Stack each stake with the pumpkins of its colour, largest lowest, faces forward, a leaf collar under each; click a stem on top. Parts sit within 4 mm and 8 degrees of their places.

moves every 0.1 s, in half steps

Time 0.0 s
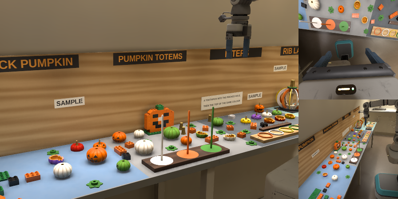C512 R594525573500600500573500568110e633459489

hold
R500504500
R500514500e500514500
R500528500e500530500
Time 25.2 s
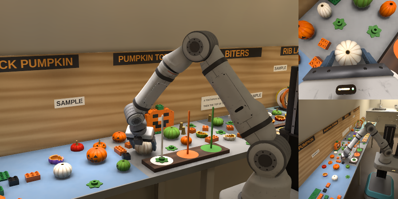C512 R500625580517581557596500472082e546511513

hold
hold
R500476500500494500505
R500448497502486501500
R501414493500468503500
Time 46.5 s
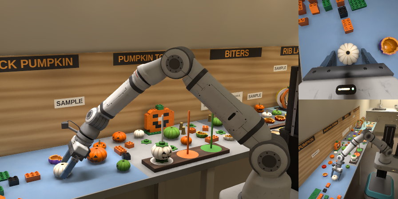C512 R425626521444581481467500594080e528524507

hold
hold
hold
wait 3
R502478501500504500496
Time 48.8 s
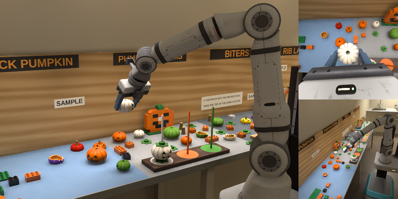C512 R484569544468581549584501554065e587492486

R592460517501560498500
R588468514500560497500
R587476513500562497500
R584490513501562498500
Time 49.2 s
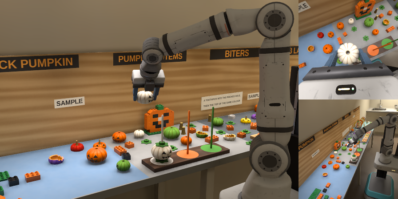C512 R503562547491581558599501514065e593491484

R579508509501558498500
R565530508500552497500
R549546506498542499500
R529544502498528499500
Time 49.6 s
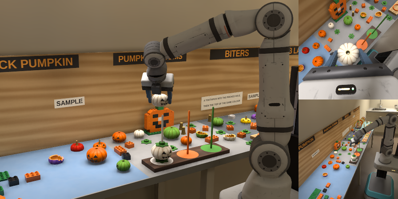C512 R516567549513581558597501477065e592491484

R514532501500514500500
R503516500
R500506500
hold
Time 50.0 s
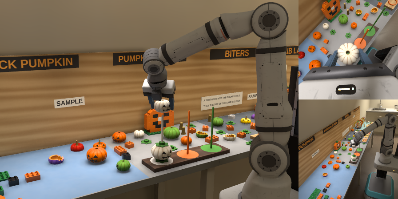C512 R518571549517581557596501471065e590491485

hold
R500508500
R500518500500500497500
R500520500
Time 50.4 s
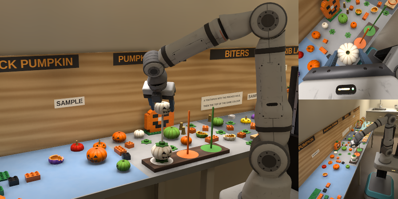C512 R518574549518581556596499471065e589491485

R500518500500500500500
R500520500
R500530500
R500550500
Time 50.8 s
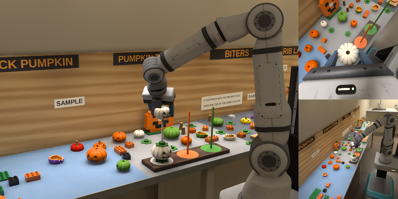C512 R518579549517581557596500471065e587492486

R500566500
R500576500
R500576500
R500568500
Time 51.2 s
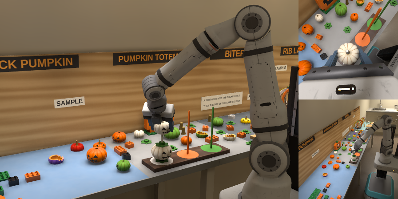C512 R518595549517581557596500471065e580493489

R498554499
R498534499
R501520498500500500515
hold
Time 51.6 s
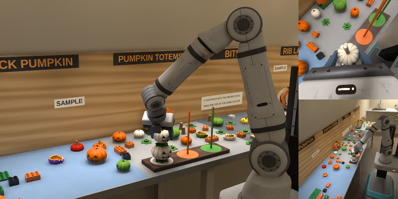C512 R518602549517581557596500471065e574494491

R500502500
hold
hold
hold
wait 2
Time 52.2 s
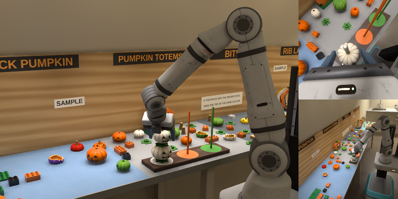C512 R518602549517581557596500471080e574494491

R498480493497498500500
R496460486493494502500
R496444502486484504500
R496442530482476503500
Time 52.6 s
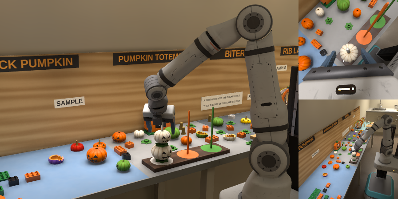C512 R517594549511585552598500479080e581493489

R488458567479468504500
R478478592480462502460
R470500609487458500460
R469514613490458500460
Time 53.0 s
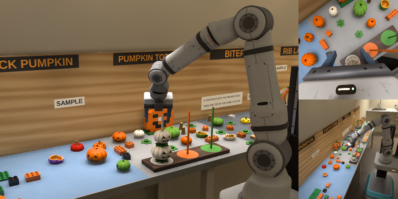C512 R514590565499590543600500502077e582493493

R467524612493460499461
R467528612496462499500
R468536608497462498500
R472542606497462498500
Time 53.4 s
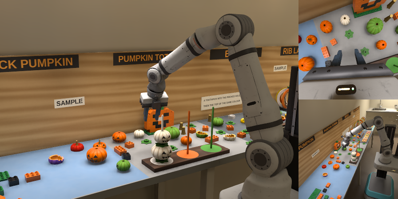C512 R506596591488593536595500533038e572498508

R475550603496464499500
R477556597496466499500
R482562578497472498500
R488562554498480499500
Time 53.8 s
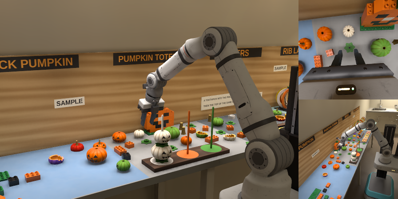C512 R502608609482594529585500553038e563508526

R492550529500488500500
R496534512500494500500
R499516502
hold
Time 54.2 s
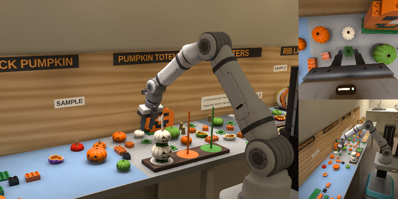C512 R501614612481594528583500556038e561512531

hold
R498500499
hold
hold
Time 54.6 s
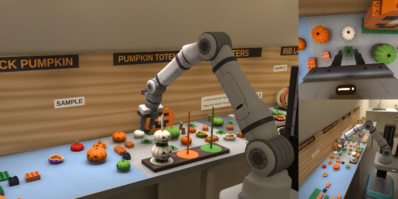C512 R501614612481594528583500556038e561512531

R500518500
R498536499
R498552499
R500554497
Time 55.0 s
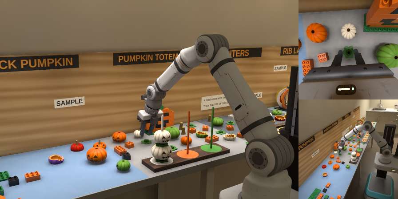C512 R501622612481594528583500556038e559514533

R500546500
R500532500
R500516500
hold
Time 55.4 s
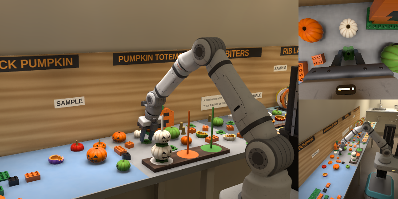C512 R501628612481594528583500556038e557517536

R500500500501500498500
hold
hold
R500500500500500500482
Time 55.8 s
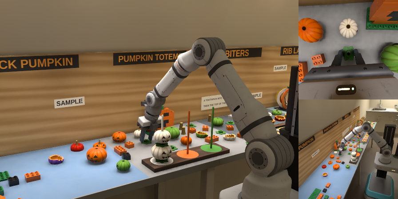C512 R501628612481594529583499556038e557517536

hold
hold
hold
hold
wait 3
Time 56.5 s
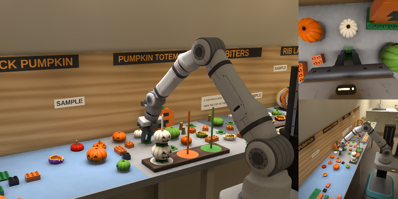C512 R501628612481594529583499556023e557517536

R501478496500500500505
R504452488
R508422468
R513406449
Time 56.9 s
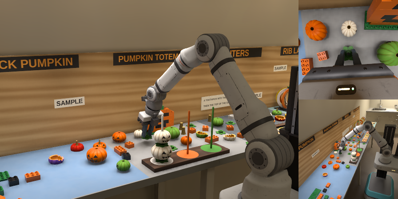C512 R502619609481594529583499556023e560512531

R516400431
R520404424
R520410417498502499500
R520414414
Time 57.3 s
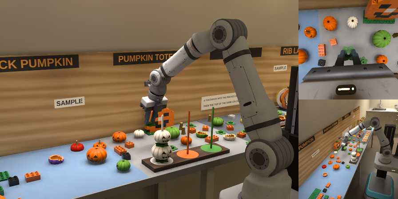C512 R505601596481594529583499556023e570500514

R521416412
R523420411
R523422406500502500500
R523424406
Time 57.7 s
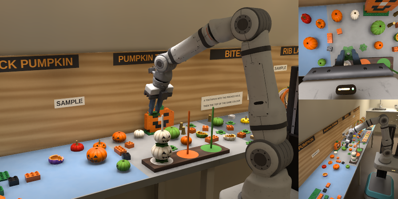C512 R510584577482594529584499555023e583493496

R523430403
R523440403
R523464411498502499500
R520490427
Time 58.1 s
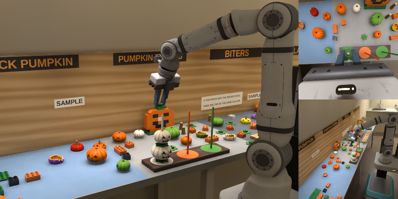C512 R515570555482594530584499554023e597491483

R512512453
R505522478
R501518493
hold
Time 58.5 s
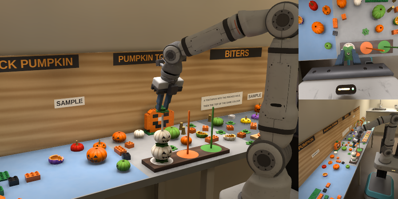C512 R517573549483594530585499553023e600491480

hold
hold
R499508502
R499518502
